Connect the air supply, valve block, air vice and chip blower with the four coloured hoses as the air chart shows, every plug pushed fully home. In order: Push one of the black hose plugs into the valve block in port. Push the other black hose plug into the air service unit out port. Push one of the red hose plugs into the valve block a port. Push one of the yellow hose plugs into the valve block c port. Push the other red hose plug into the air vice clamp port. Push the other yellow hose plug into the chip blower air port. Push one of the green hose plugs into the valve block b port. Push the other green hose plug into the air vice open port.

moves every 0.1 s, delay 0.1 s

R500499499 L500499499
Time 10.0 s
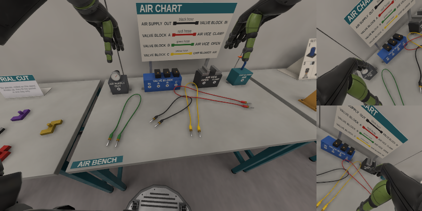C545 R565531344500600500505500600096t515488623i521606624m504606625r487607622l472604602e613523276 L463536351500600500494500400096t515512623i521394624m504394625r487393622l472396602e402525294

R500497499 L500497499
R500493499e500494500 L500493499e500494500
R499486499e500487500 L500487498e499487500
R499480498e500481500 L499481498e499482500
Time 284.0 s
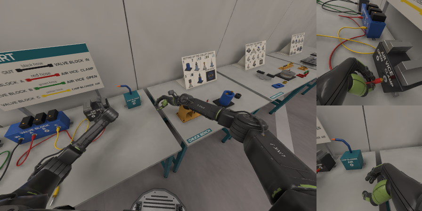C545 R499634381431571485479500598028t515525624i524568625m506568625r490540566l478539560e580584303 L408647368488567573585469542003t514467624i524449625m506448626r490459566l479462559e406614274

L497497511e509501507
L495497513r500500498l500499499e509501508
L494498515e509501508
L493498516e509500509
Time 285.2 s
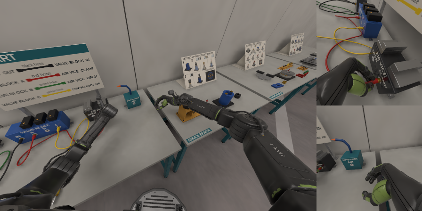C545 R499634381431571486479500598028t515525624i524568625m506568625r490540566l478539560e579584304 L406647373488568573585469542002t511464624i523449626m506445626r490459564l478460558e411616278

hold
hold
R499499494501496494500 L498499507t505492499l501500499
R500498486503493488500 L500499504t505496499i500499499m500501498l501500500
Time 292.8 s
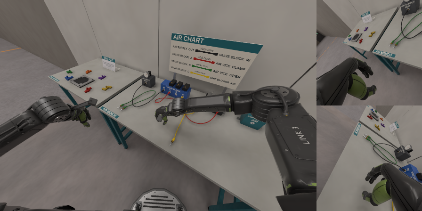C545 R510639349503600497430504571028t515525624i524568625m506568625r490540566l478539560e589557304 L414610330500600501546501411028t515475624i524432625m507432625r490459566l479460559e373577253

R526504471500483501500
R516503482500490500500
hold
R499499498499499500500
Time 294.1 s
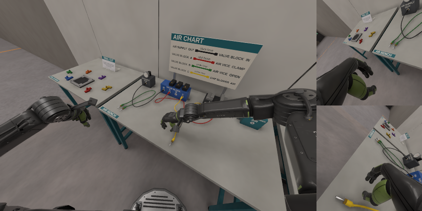C545 R518643338503600498419504558028t515525624i524568625m506568625r490540566l478539560e599558299 L413610330500600501546501411028t515475624i524432625m507432625r490459566l479460559e372577253

R517522477
R511521485500499500500
R505519493
R501515498
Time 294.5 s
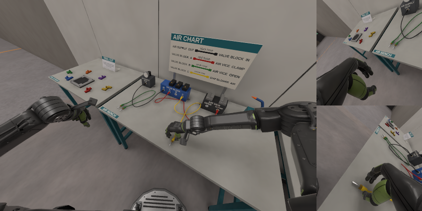C545 R523653331503600498418504557028t515525624i524568625m506568625r490540566l478539560e603565296 L413609330500600501546501411028t515475624i524432625m507432625r490459566l479460559e372577253

R500509499
R501503499
hold
hold
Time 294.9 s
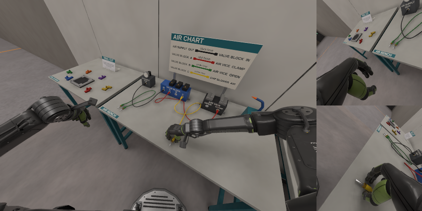C545 R524656331503600498418504557027t515525624i524567625m506568625r490540566l478539560e603567295 L413609330500600501546501411028t515475624i524432625m507432625r490459566l479460559e372577253

R501502499t500504500i500496500m500496500
hold
Rm500496500
Rt500503500i500496500m500496500
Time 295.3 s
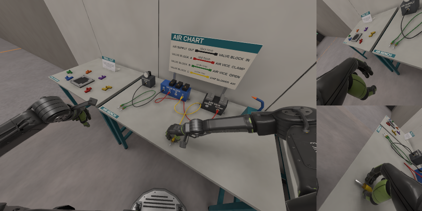C545 R523656331503600498418503557021t515529624i524565625m506564625r490540566l478539560e603567296 L413609330500600501546501411028t515475624i524432625m507432625r490459566l479460559e372577253

Rt500503500i500496500m500496500
Rt500503500i500496500m500496500
Rt500503500i500495500m500495500
Rt500503500i500495500m500496500
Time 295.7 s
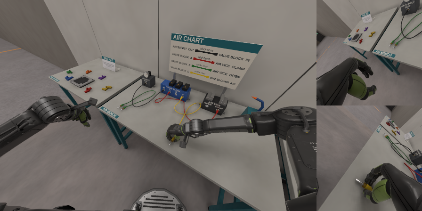C545 R523656331503600498418503557014t515532624i524562625m506559625r490540566l478539560e603567296 L413609330500600501546501411028t515475624i524432625m507432625r490459566l479460559e372577253

Rt500499500i500495500m500498500
R503501498i500495500m500501500
Rt500506499i499498499m500497499
R502501498t501518495i498494498m499492497r500500498l500501498
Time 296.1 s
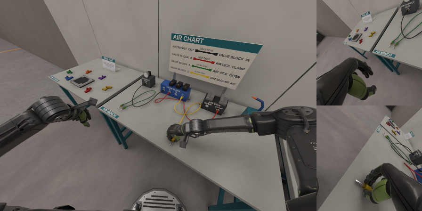C545 R524656331503600498418503557012t515531624i524558626m506559625r490540566l478539560e603567295 L413609330500600501546501411028t515475624i524432625m507432625r490459566l479460559e372577253

Rt503527490i498490495m499487494r500500497l501500497
Rt503528488i498488495m499487493l501501497
Ri498486495m499486493r500500497l501501497
Rr499500497
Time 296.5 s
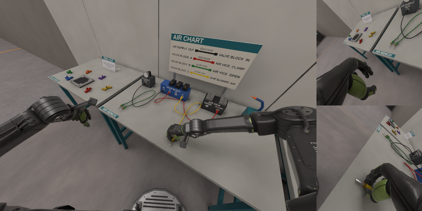C545 R524656331503600498418504557008t515535624i524558625m506558625r491540563l479540556e603567296 L413609330500600501546501411028t515475624i524432625m507432625r490459566l479460559e372577253

Rl500500498
Rr500500497l500500498
hold
Rm500486493r500501497l500501498
hold
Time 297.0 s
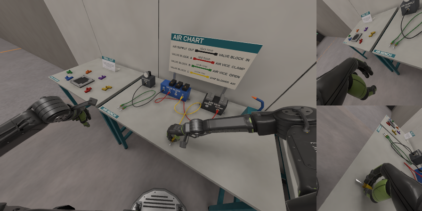C545 R524656331503600498418504557008t515534624i524557625m506557625r490540559l479540553e603567296 L413609330500600501546501411028t515475624i524432625m507432625r490459566l479460559e372577253

R501500498
R501496498r500501498l500501498
R501489498498500501500
R502477500495500504500
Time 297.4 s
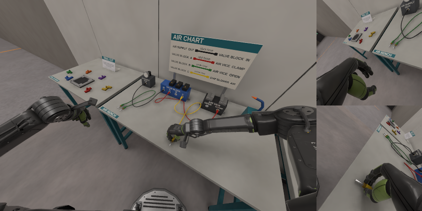C545 R524654331503600497418504557008t515534624i525557625m507558625r490542556l478542551e603565295 L413609330500600501546501411028t515475624i524432625m507432625r490459566l479460559e372577253

R502469501492501506500r499502499
R502469502493507507500e502471499
R502474501495513507500
R503476500495516507500
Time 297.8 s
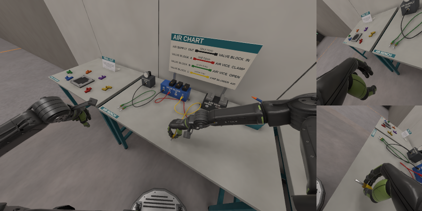C545 R524642331492599487424502565008t515534624i525557625m507558625r490543556l478542551e606555294 L413610330500600501546501411028t515475624i524432625m507432625r490459566l479460559e372577253

R503477500495517507500
R502476501496517507500
R502476501496517507500
R502477500495517507500
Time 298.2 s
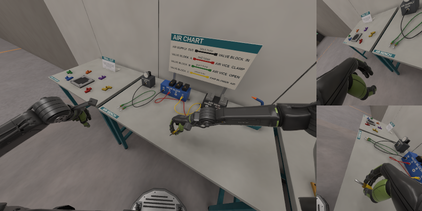C545 R524632332477596485443500582008t515534624i525557625m507558625r489543556l478542551e612555288 L413610330500600501546501411028t515475624i524432625m507432625r490459566l479460559e372577253

R502477500495517507500t504526489i496487494
R503477500496517507500
R503477500496517506500
R502476500496517507500
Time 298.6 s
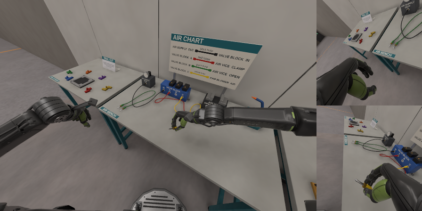C545 R525622332463592486467501594008t515534624i522557625m507558625r489543556l478542551e617556283 L413610330500600501546501411028t515475624i524432625m507432625r490459566l479460559e372577253

R502476500496517507500
R502478500495517507500e505496494
R502478500495517507500
R502479500496517507500
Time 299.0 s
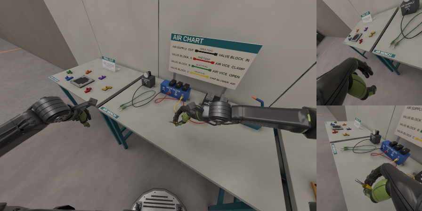C545 R525611333450586491492506600008t515534624i522557625m507558625r489543556l478542551e619555280 L413610330500600501546501411028t515475624i524432625m507432625r490459566l479460559e372577253

R502480500496517507500
R502481500496517507500
R502482499496517506500
R502483499495517506500
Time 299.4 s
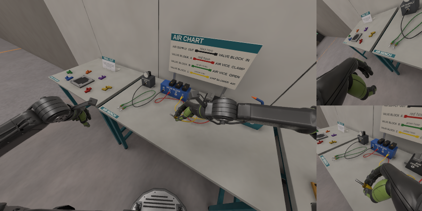C545 R525603334440580501518512598008t515534624i522557625m507558625r489543556l478542551e620555279 L413610330500600501546501411028t515475624i524432625m507432625r490459566l479460559e372577253

R501484500495516507500
R501485500496517507500
R502485500496517507500e496493504
R503478502496516506500i499487495m498485492
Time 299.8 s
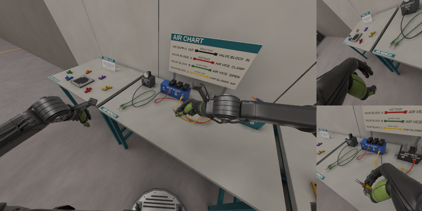C545 R526596335434574512540522589008t515534624i522557625m507558625r489543556l478542551e619553280 L413609330500600501546501411028t515475624i524432625m507432625r490459566l479460559e372577253

R506472504497516504500
R515478509498517502500
R524489512498518501500
R524495509498518502500
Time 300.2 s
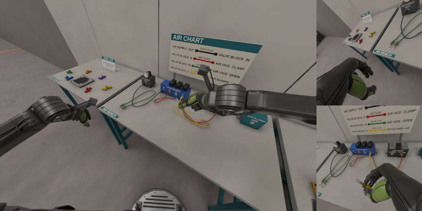C545 R532587339435572527561527575008t515534624i524557625m504557625r489543556l478542551e619549280 L413609330500600501546501411028t515475624i524432625m507432625r490459566l479460559e372577253

R521498504498518503500
R519499502499519502500
R519500501499519502500
R520500501499518502500
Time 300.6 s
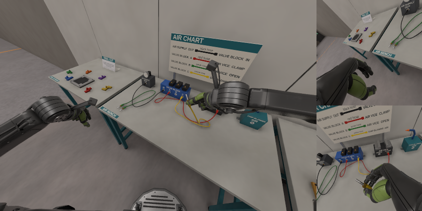C545 R541587342442570543578531554008t515534624i524557625m504557625r489543556l478542551e619549280 L413609330500600501546501411028t515475624i524432625m507432625r490459566l479460559e372577253

R522499501499518502500e500496499
R524499501499519503500
R524499501499519503500
R523499501498519502500
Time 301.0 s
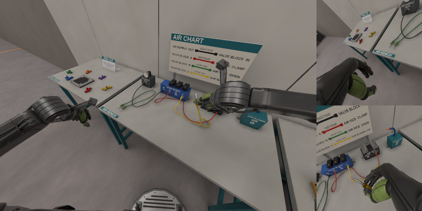C545 R551587343454568557589536529008t515534624i524558625m504557625r489543556l478542551e620548279 L413609330500600501546501411028t515475624i524432625m507432625r490459566l479460559e372577253

R521499501498519502500
R519499501499518502500
R520500501499518502500
R526499502496518503500
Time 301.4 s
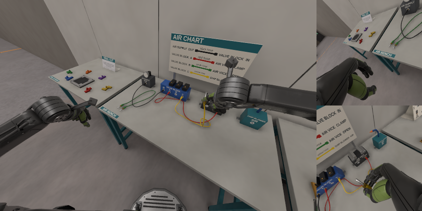C545 R561587344469568566592539503008t515534624i524558625m504557625r489543556l478542551e619548280 L413609330500600501546501411028t515475624i524432625m507432625r490459566l479460559e372577253

R534498503493517504500
R534498503492516504500
R528498503492515504500
R516499502495509502500
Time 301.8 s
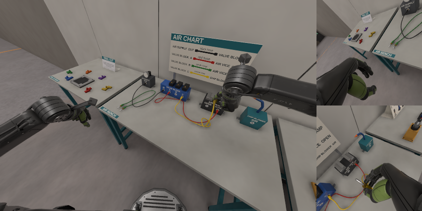C545 R575587346481574564586544475008t515534624i524558625m504557625r489543556l478542551e621548278 L413609330500600501546501411028t515475624i524432625m507432625r490459566l479460559e372577253

R505499500t502526489i497486494
hold
hold
hold
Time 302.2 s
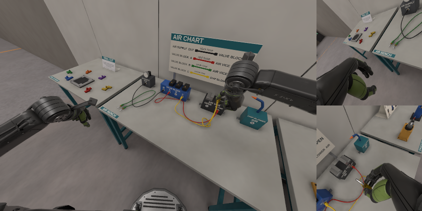C545 R576587346482575564586543473008t515534624i523558625m504557625r489543556l478542551e621548278 L413609330500600501546501411028t515475624i524432625m507432625r490459566l479460559e372577253

hold
hold
hold
hold
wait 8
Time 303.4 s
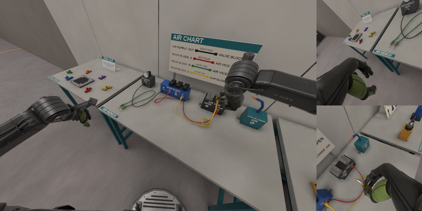C545 R576587346482575564586543473008t515534624i523558625m504557625r489543556l478542551e621548278 L413609330500600501546501411028t515475624i524432625m507432625r490459566l479460559e372577253

Rt501526489
hold
hold
hold
hold
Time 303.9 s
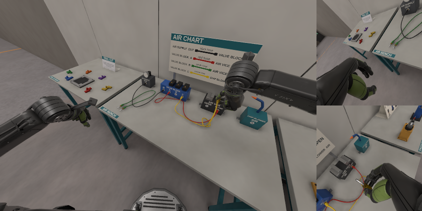C545 R576587346482575564586543473008t514534624i523557625m504557625r489543556l478542551e621548278 L413609330500600501546501411028t515475624i524432625m507432625r490459566l479460559e372577253

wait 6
R500502498
R499519496
R498538494e501511500
R497546493
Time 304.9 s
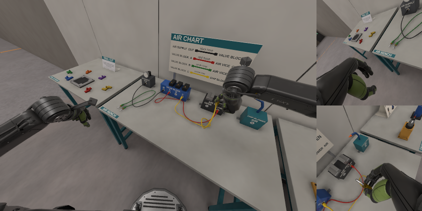C545 R575596345482575564586543473008t514534624i523557625m504557625r489543556l478542551e621551278 L413609330500600501546501411028t515475624i524432625m507432625r490459566l479460559e372577253

R496545492
R495546492
R496543492
R498525495
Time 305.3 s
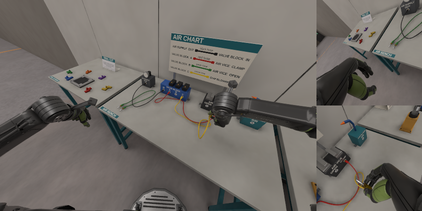C545 R573616342482575564586543473008t514534624i523557625m504557625r489543556l478542551e621559279 L413609330500600501546501411028t515475624i524432625m507432625r490459566l479460559e372577253

R500507497
hold
hold
hold
B502493493
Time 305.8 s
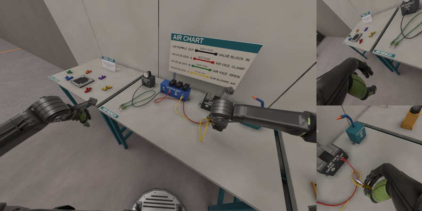C545 R573618342482575564586543473008t514534624i523557625m504557625r489543556l478542551e621560279 L413609330500600501546501411028t515475624i524432625m507432625r490459566l479460559e372577253

B505480480
B507466466
B509455455
Rt501526490i497485494m501485492 B510448449
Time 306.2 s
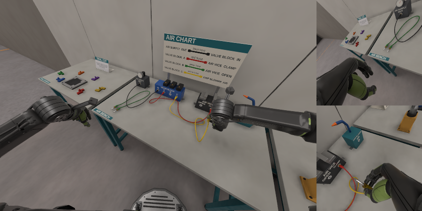C545 R575618342483575564586543473008t514534624i523557625m504557625r489543556l478542551e628560276 L415610330500600501546501411028t515475624i524432625m507432625r490459566l479460559e379578258

B511448449
B510454454
R494496498 B507464463
B504477477
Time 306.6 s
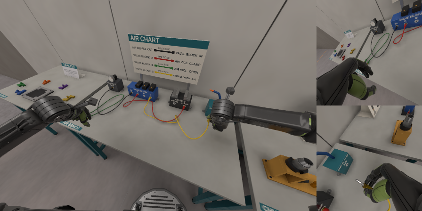C545 R572619341482575564586544473008t514534624i522557625m504557625r489543556l478542551e620560276 L412609329499600501546501411028t515475624i524432625m507432625r490459566l479460559e371577254

B502491490
hold
hold
hold
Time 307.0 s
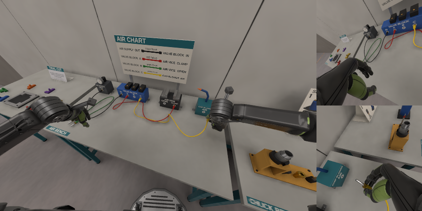C545 R572618342482575564586544473008t514534624i522557625m504557625r489543556l478542551e620560279 L413609330500600501546501411028t515475624i524432625m507432625r490459566l479460559e371576253

hold
hold
hold
hold
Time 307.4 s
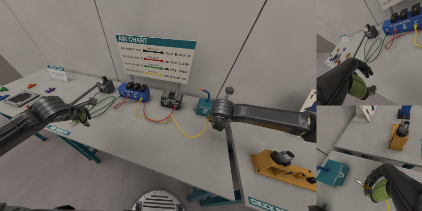C545 R573618342482575564586544473008t514534624i522557625m504557625r489543556l478542551e620560279 L413609330500600501546501411028t515475624i524432625m507432625r490459566l479460559e372577253

hold
R501511502493497502500
R504524505486493505500
R506529506484492506500
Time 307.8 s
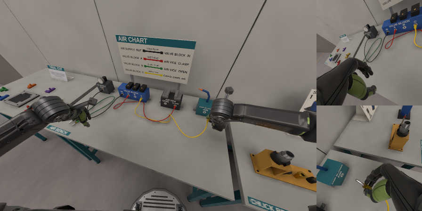C545 R574622343478579557586543472008t514534624i522557625m504557625r489543556l478542551e621561279 L413609330500600501546501411028t515475624i524432625m507432625r490459566l479460559e372577253

R506528505484492505500
R505528505484492505500
R505529506484492505500
R505528506484492505500
